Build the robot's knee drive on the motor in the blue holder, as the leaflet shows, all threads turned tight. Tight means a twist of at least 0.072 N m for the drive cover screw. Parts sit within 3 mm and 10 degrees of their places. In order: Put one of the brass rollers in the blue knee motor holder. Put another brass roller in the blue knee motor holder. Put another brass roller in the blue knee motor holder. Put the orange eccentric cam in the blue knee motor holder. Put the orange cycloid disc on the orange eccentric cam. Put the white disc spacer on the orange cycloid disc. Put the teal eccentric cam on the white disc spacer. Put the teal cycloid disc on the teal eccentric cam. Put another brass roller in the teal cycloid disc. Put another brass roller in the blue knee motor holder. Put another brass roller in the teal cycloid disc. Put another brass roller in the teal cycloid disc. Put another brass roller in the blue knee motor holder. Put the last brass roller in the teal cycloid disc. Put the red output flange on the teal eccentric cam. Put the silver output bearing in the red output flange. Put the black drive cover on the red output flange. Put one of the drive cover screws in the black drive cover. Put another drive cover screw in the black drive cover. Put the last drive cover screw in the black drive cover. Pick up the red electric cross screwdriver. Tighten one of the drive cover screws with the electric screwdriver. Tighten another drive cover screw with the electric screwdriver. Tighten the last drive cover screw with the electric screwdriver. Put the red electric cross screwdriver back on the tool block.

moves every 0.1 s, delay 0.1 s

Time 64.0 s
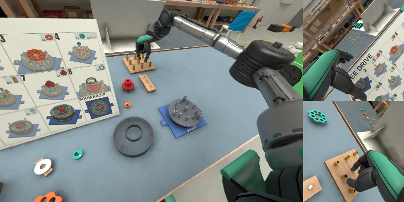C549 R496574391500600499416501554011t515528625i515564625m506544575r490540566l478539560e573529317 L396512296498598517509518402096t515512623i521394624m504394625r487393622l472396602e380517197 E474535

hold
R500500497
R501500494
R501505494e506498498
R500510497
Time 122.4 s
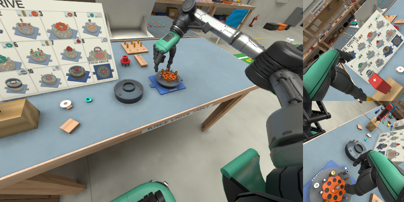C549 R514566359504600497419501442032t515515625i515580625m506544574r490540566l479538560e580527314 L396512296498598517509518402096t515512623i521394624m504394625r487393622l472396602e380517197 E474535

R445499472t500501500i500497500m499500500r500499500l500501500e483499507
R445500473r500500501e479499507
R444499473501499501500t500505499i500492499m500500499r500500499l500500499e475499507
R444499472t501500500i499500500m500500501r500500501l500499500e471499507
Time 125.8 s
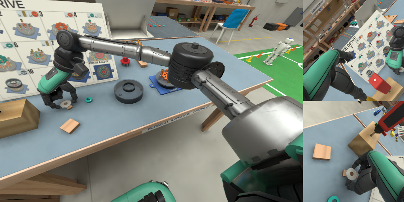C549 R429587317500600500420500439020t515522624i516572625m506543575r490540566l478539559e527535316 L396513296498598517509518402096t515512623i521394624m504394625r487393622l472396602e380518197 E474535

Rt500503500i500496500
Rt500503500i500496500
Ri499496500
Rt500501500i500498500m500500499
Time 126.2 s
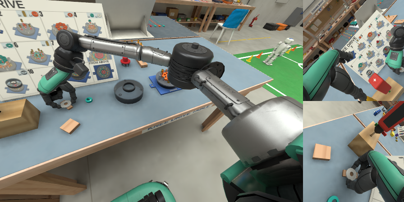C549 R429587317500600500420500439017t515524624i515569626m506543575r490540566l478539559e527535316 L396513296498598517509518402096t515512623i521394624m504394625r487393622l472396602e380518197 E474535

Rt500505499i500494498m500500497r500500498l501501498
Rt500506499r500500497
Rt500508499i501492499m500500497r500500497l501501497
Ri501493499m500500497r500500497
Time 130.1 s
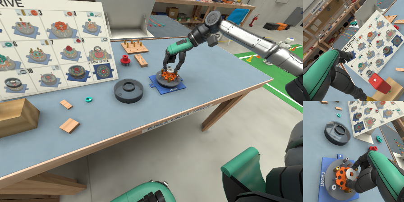C549 R530570365500600500400500509016t515525625i515568625m506545564r490542558l478541552e603528299 L397512296498598517509518402096t515512623i521394624m504394625r487393622l472396602e380517198 E474535

hold
R500501500
R500503499499500500500
R500504499
R500503500
R500504500
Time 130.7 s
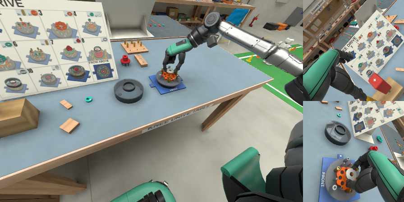C549 R530571365500600499400500509016t515525625i515568625m506545564r490542558l478541552e603528299 L397512296498598517509518402096t515512623i521394624m504394625r487393622l472396602e380517197 E474535

R500505500
R500504500
hold
hold
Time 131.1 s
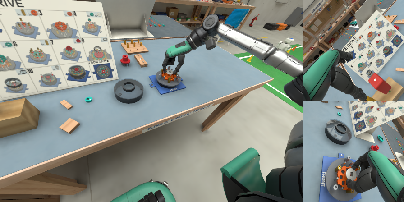C549 R530573365500600499400500509016t515525625i515568625m506545564r490542558l478541552e603529299 L397512296498598517509518402096t515512623i521394624m504394625r487393622l472396602e380517198 E474535

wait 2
R501501500
R501504500
R500506500t501506499i500495499r500501500
Rt500502500i500498500r500501500
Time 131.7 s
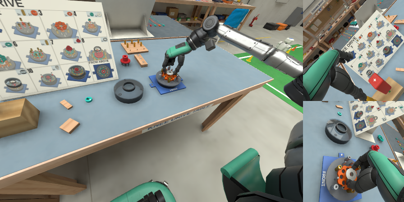C549 R530574365500600499400500509016t515525625i515568625m506545564r490542557l478541552e603529299 L397512296498598517509518402096t515512623i521394624m504394625r487393622l472396602e380517198 E474535

R500501499t500499500i500501500r500499500
Rt500499500i500501500r500499500
Rt500498500i500502500
Rt500498500i500502500
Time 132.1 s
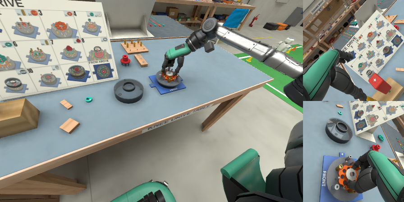C549 R530575365500600499400500509019t515523625i515570626m506545564r490541558l478541552e603529299 L397512296498598517509518402096t515512623i521394624m504394625r487393622l472396602e380517198 E474535

Rt500496500i500504500
Rm500499504r500500502l500499502
Rt500498500m500500506r500500504l500500503
Rm500500506r500499503l500498505
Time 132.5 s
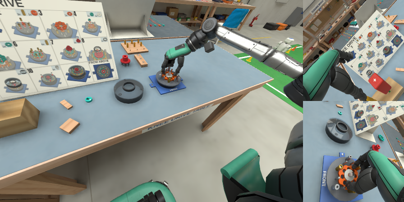C549 R530575365500600499400500509024t515520625i515573626m506544566r490541559l478541553e603529299 L397512296498598517509518402096t515512623i521394624m504394625r487393622l472396602e380517198 E474535

Rm500500506l500500503
Rm500500502r500500502
Rm500500502r500500502l500500502
Rm500500502
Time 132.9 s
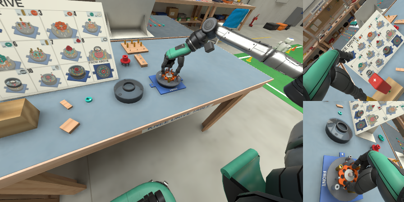C549 R530575365500600499400500509024t515519625i515574626m506544573r491540563l478540558e603529299 L397512296498598517509518402096t515512623i521394624m504394625r487393622l472396602e380517198 E474535

Rm500500502r500500502
R500498500r500500502
R500488500l501499501
R500477500r500500502
R500473500
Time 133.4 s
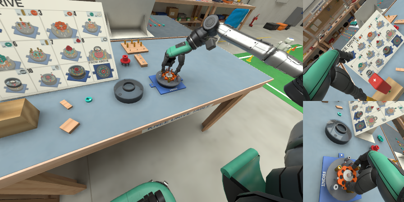C549 R530570365500600499400500508024t515519625i515574626m506544574r491540565l479539559e603528299 L397512296498598517509518402096t515512623i521394624m504394625r487393622l472396602e380517197 E474535

R500476500
R501486500
R501495500
hold
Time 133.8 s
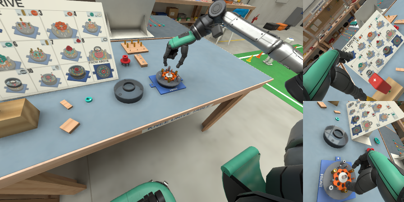C549 R531563365500600499400500509024t515519625i515574626m506544574r491540566l479539560e603527300 L397512296498598517509518402096t515512623i521394624m504394625r487393622l472396602e380517197 E474535

hold
Ri500501500
Rt500493501i499509501
Rt500482501i499520501
Rt500473499i500527498
Rt501475497i501522497
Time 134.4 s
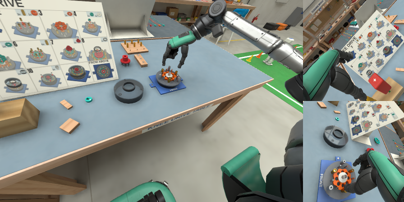C549 R531563365500600499400500509058t515498625i514598626m506544574r491540566l479539560e603527300 L397512296498598517509518402096t515512623i521394624m504394625r487393622l472396602e380517197 E474535

hold
hold
hold
hold
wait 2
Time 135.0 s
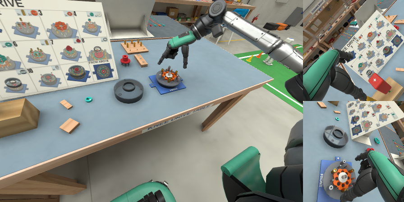C549 R531563365500600499400500509072t515488623i515606624m506544574r491540566l479539560e603527300 L397512296498598517509518402096t515512623i521394624m504394625r487393622l472396602e380517198 E474535

hold
R491502495500498500500t500509502i500491502
R480504490500497500500t500515502i500485502e495497505
R467506485500495500500t500515499i500484497e490496509
R456507480500493500500t500512495i500488493
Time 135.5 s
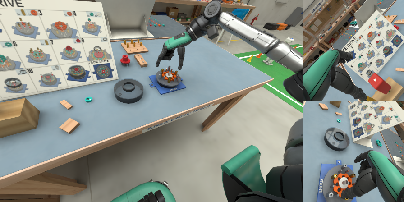C549 R520566360501600499400501503048t516503624i515588624m506544574r491540566l479539560e600527302 L397512296498598517509518402096t515512623i521394624m504394625r487393622l472396602e380518198 E474535

R449507476500491500500t500510489i500490486
R445506474501491500500t500511484i501489485
R443504474501491500500t500510487i501490490e473498518
R443503474500491501500t500507495i500500499e468496519
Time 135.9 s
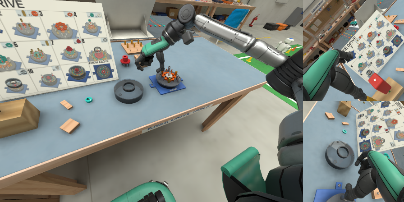C549 R496568349501600500401501489028t516516608i516575608m506544574r491540566l479539560e590527309 L396513296498598517509518402096t515512623i521394624m504394625r487393622l472396602e380518197 E474535

R443503474500491501500t500503498i500498498m500500499r499500499l500500499e466497518
R444504473500490501500t500502499i500497499m500500501r499500500l501500500e462499517
R444504474500490501500i500498498l500500501e459499515
R444505474500491501500t500502499m500500501l500500501e456500513
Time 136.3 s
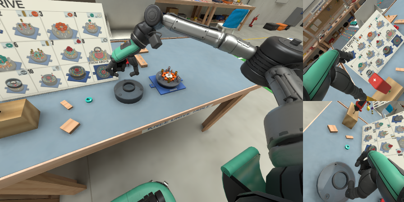C549 R474570339501600499403501476025t516519607i516574607m506544574r490540566l479539560e573526317 L396513297498598517509518402096t515512623i521394624m504394625r487393622l472396602e380518197 E474535

R446511474500492501500t500502499i500498499m500500499r500500499l500500499e455504511
R449518476501492501500t501504499i501496499m500500497r500500497l501500497e457507507
R456526480501493501500e460510504
R465529484500494501500t501500500i500500501m500500501r500500501l500500501
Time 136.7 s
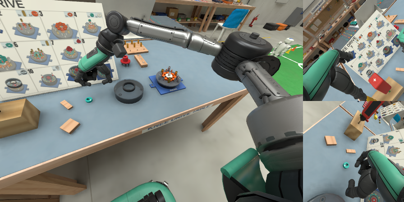C549 R450579328501600500407500463019t517523606i517571607m506544572r490540563l479539557e554528320 L396513296498598517509518402096t515512623i521394624m504394625r487393622l472396602e380517197 E474535

R479527489500496501500t500498500i500500501
R490520495t500499501i500501501
R497510499
R500503500
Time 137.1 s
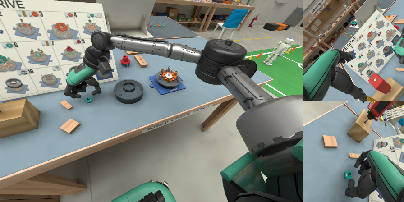C549 R446586326500600500408500461021t517522607i517572608m506544574r490540566l478539560e548533320 L396513296498598517509517402096t515512623i521394624m504394625r487393622l472396602e380518197 E474535

hold
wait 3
R501500500
hold
hold
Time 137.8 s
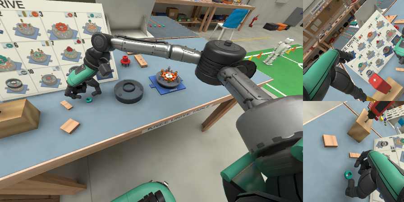C549 R446586326500600500408500461021t517522607i517572608m506544574r490540566l478539560e548533320 L396513296498598517509518402096t515512623i521394624m504394625r487393622l472396602e380518197 E474535

hold
R500503499
R501508499
R501513499
R500514500
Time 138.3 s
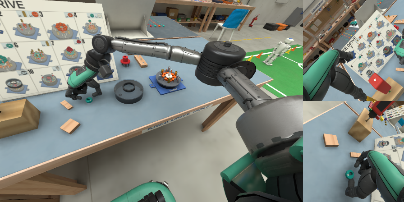C549 R446589326500600500408500461021t517522607i517572608m506544574r490540566l478539560e549534320 L396513296498598517509518402096t515512623i521394624m504394625r487393622l472396602e380518197 E474535

R500510500
hold
hold
Rt500503499i500498500
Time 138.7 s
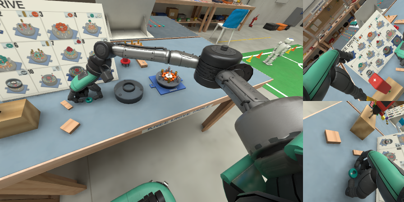C549 R446592326499600500408500461021t517522607i517572607m506544574r490540566l478539560e548536320 L396513296498598517509518402096t515512623i521394624m504394625r487393622l472396602e380518198 E474535

Rt500505499i500495500
hold
Ri500496500
Ri500496501
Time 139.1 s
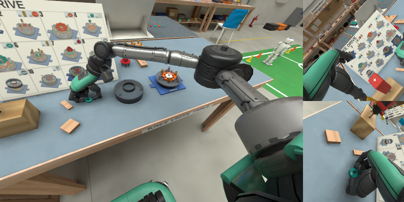C549 R446592326500600500408500461014t517527606i517567607m506544574r490540566l478539560e548536320 L396513296498598517509518402096t515512623i521394624m504394625r487393622l472396602e380518197 E474535

Rt500501501i500496501
Rt501502501i501496501
Rt501500500i500500501
Rt500502499i500498499m500500499r500500499l501500499
Rt500503498i500497498m500500497r500500497l501500497
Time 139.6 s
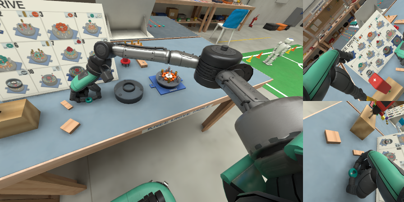C549 R446592326499600500408499461012t517527607i518565608m506544574r490540566l478539560e548536320 L396513296498598517509518402096t515512623i521394624m504394625r487393622l472396602e380518198 E474535

hold
Rt500503499i500496499m500500497r500500497l501500497
Rm500500497r500500497l501500497
Rm500500497
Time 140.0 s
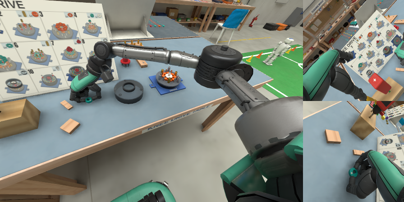C549 R446592326500600500408500461010t517529606i518564607m506544570r490540562l479539556e548536320 L396513296498598517509518402096t515512623i521394624m504394625r487393622l472396602e380518197 E474535

Ri501496499m500500497r500500497l500500498
R500499500
R500495500m500500497r500501498l500501498
R501489500500501500500e502491501
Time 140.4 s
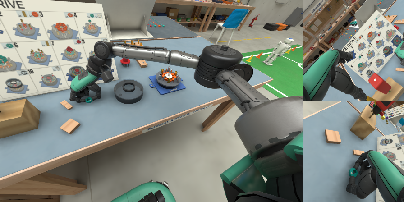C549 R446591326500600500408500461010t517529606i518565608m506544567r490540559l479539554e548535320 L396513296498598517509518402096t515512623i521394624m504394625r487393622l472396602e380518197 E474535

R509484504500507500500
R519481508500515500500m500501499r500501499l500501499
R531475514500524500500
R540469518501530499500
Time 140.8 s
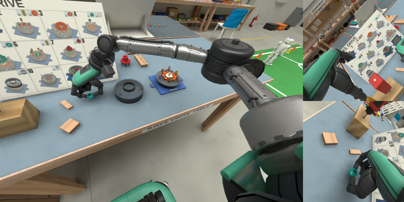C549 R454583329500600500402500482011t517529606i518565608m506545565r490541558l478541552e559528320 L397512296498598517509518402096t515512623i521394624m504394625r487393622l472396602e380517197 E474535

R545466520500534499500e548473489
R546468520500536500500e546475485
R546477521500537500500
R546487522500537500500
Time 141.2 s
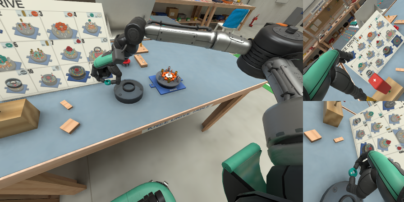C549 R471571337499600500404499527011t517529606i518565608m506545565r490541558l478541552e580519314 L396512296498598517509518402096t515512623i521394624m504394625r487393622l472396602e380517197 E474535

R547495522500537499500
R547499522500537499500
R547499521500537499500e523500486
R547499521500537499500e519498487
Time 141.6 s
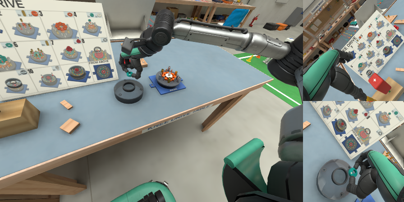C549 R491569346499600500432499574011t517529606i518565608m506545565r490541558l478541552e593519307 L396512296498598517509518402096t515512623i521394624m504394625r487393622l472396602e380517197 E474535

R547500522500537499500
R547502522500537498500
R547503522500537498500
R547503521500537499500
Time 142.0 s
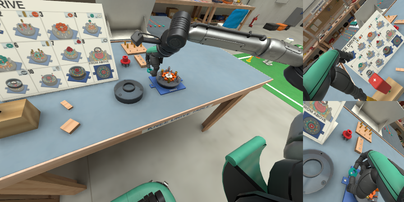C549 R511569355499600500481500598011t517529606i518565608m506545565r490541558l478541552e598521303 L396513296498598517509518402096t515512623i521394624m504394625r487393622l472396602e380518197 E474535

R544502520500535499500
R539503517500530498500
R526507511500520498500
R513509506500511499500e499498501
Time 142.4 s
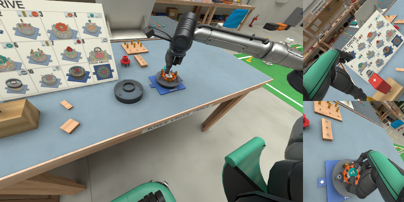C549 R529571363499600500528500596011t517529606i518565608m506545565r490541558l478541552e600522302 L396513296498598517509518402096t515512623i521394624m504394625r487393622l472396602e380518197 E474535

R505507503
hold
hold
hold
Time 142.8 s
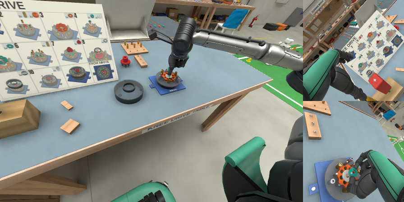C549 R531573365500600500534500594011t517529606i518565608m506545565r490541558l478541552e599522302 L396513297498598517509518402096t515512623i521394624m504394625r487393622l472396602e380518197 E474535

R500502499
R499503497501499500500
R499503498
R500503499
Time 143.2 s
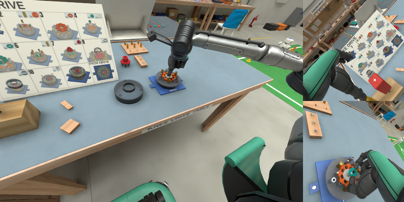C549 R531574364500600501533499594011t517529606i518565608m506545565r490541558l478541552e600522302 L396513297498598517509518402096t515512623i521394624m504394625r487393622l472396602e380518197 E474535

R500505500
R500506500
R500504500
hold
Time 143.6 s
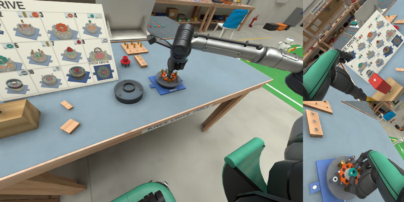C549 R531577364500600501533499594011t517529606i518565608m506545565r490541558l478541552e600523302 L396513297498598517509518402096t515512623i521394624m504394625r487393622l472396602e380518197 E474535

hold
hold
R501500500501499501500
R501501500501499502500
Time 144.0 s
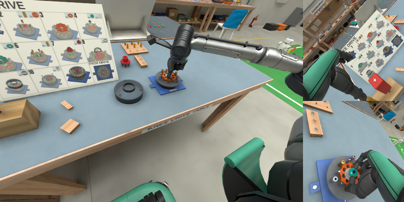C549 R531577364499600502532499595011t517529606i518565608m506545565r490541558l478541552e600523302 L396513297498598517509518402096t515512623i521394624m504394625r487393622l472396602e380518197 E474535

R500502500
R500502500500500501500i500496499r500501500
Rt500501500i500499500
Rt500499500i500501500r500499500
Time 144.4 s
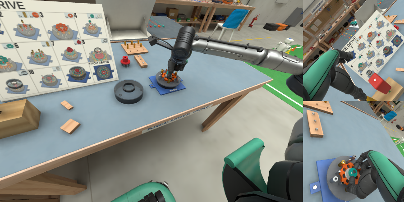C549 R531577364497600502532499595011t517529606i518565608m506545565r490542558l478541552e601524301 L396513297498598517509518402096t515512623i521394624m504394625r487393622l472396602e380518197 E474535

Rt500498500i500501500r500499500
Rt500497500i500502499
Rt500497500i500502499
Rt499497500i500502500
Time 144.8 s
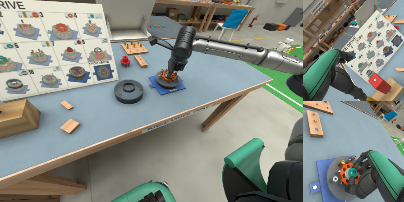C549 R531577364497600502532499595015t518526606i518567607m506545565r490541558l478541552e601524301 L396513297498598517509518402096t515512623i521394624m504394625r487393622l472396602e380518197 E474535

hold
hold
Rt499498501
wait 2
R500492499
R500483499
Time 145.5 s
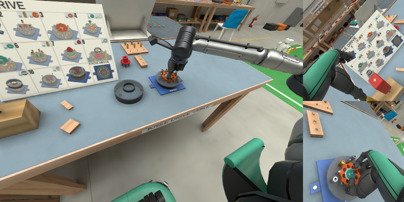C549 R531576364498600501532499595017t517524606i518568608m506545565r490541558l478541552e601523301 L396513297498598517509518402096t515512623i521394624m504394625r487393622l472396602e380518197 E474535

R500478500i500501500m500499503r500500502l500499502
R500481500t500501500m500499505r500498503l501498503
R500489500m500499507r500499506l500499505
R500496500i499500500m500500506
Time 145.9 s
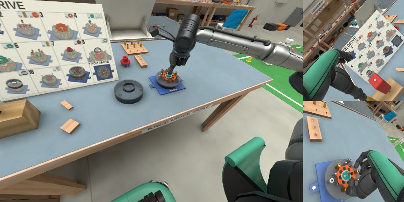C549 R531569364497600502532499595017t517524607i518569608m506544569r491540560l479539554e601522301 L396513297498598517509518402096t515512623i521394624m504394625r487393622l472396602e380518197 E474535

Rm500500504l500500503
Rr500500502l501499502
Rm500500501l500500501
Rt501498504i499504506
Rt501489513i498515514
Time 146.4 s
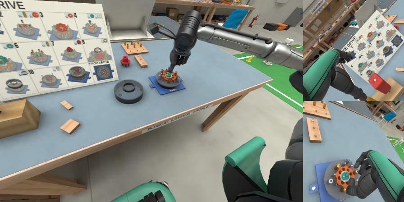C549 R531569364498600502532499595017t517525607i517569608m506544574r491540565l479539558e601522301 L396513297498598517509518402096t515512623i521394624m504394625r487393622l472396602e380518197 E474535

Rt501476517i498528516r500500501l500500501
Rt499471513i500530509
Rt500474504l501500501
Rt498486499i501508499
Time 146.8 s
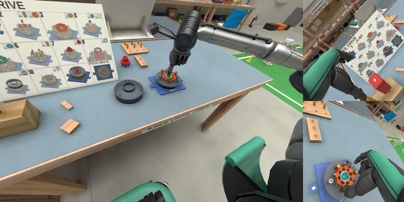C549 R531569364498600502532499595060t517498625i515602625m506544574r491540566l478539559e601522301 L396513297498598517509518402096t515512623i521394624m504394625r487393622l472396602e380518197 E474535

Rt498494498
hold
hold
hold
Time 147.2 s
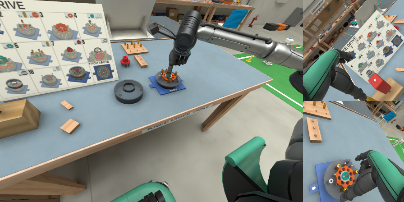C549 R531569364498600502532499595071t515488623i515605624m506544574r491540566l479539559e601522301 L396513297498598517509518402096t515512623i521394624m504394625r487393622l472396602e380518197 E474535

hold
R497493502500494500500t500507502i500492502
R494485505500487500500t500511503i500489503m500500499r500501499l500500499
R490476509500480500500t500507501i500494501m500500501r500501500l500499500
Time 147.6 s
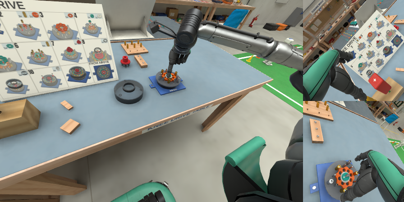C549 R529566365497600502523499597063t515493624i516599625m506544574r491540566l479539559e601522301 L396513297498598517509518402096t515512623i521394624m504394625r487393622l472396602e380518197 E474535

R487470512500473500500t500503501i500497501m500500501
R484464515500468500500t500504501i500495501m500500498r499500499l500500499
R482461516500465501500t500499500i500501500m500500499r499500500l500500501e494489503 Le501500500
R482460516500464501500t500503500i500497500l500501500e490488506
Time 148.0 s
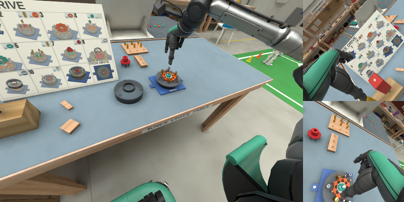C549 R522549372497600500471499596056t515498625i516595626m506544573r490540565l479539559e600518301 L396513296498598517509518402096t515512623i521394624m504394625r487393622l472396602e380517197 E474535

R483461515500465501500t500504500i500496500m500500497r500500497l500501498e486489509
R483464514500467500500l501500497e481489512
R485467513500471500500t500497499i500504499m500500502r500500501l500500501e477487513
R489476509500478501500t500498499i500502499m500500503
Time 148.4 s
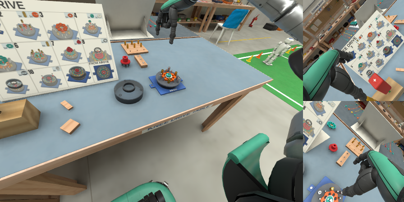C549 R515535378498600498435500576051t515501625i516591626m506544571r490540563l479539557e591513306 L396513297498598518509518402096t515512623i521394624m504394625r487393622l472396602e380517197 E474535

R493484506501485501500t500496499i500505499m500500503r500500502l500500502
R497492503m500500501r500500501
R500498500500498500500
hold
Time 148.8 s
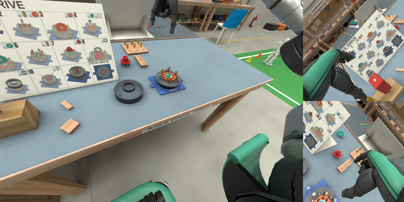C549 R514531379497600498425499566057t515497625i515596626m506544574r490540566l478539559e588512308 L396513296498598517509518402096t515512623i521394624m504394625r487393622l472396602e380517197 E474535

R500500500
hold
B500499501
B503497507
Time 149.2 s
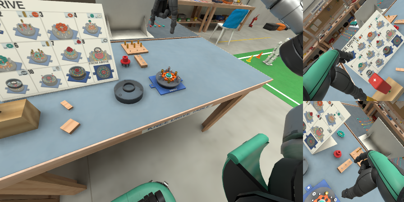C549 R513531379497600498425499566057t515497625i515596626m506544574r490540566l478539559e588512308 L396513297498598517509518402096t515512623i521394624m504394625r487393622l472396602e380517197 E474535

B509492516
B516485527
R500502503 B522479538
B527475547
